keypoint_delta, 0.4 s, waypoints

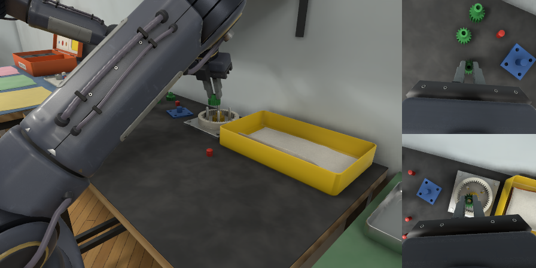R 36 227 775, 19 91 37, 88 0 -47, 16. L -189 294 925, 23 91 36, 84 0 -54, 16. Base. Camera 1144, 0 41 91, 100 1 0

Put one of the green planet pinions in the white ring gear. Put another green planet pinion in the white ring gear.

R515504532514499493486499508 L500500500487500509513500492
